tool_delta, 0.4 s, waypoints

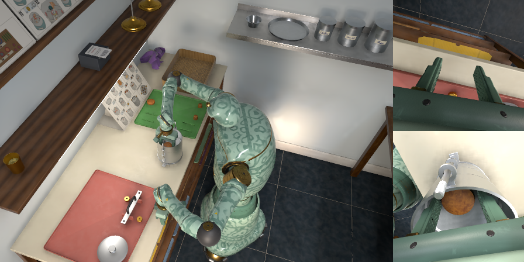R -110 1432 1140, 0 100 0, -93 1 36, 62. L -96 1465 728, 0 100 -1, -27 -1 -96, 54. Base. Camera 1556, 3 75 66, 100 -4 0

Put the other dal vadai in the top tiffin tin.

R500500490500500500506 L500500500500500500500 B500500500
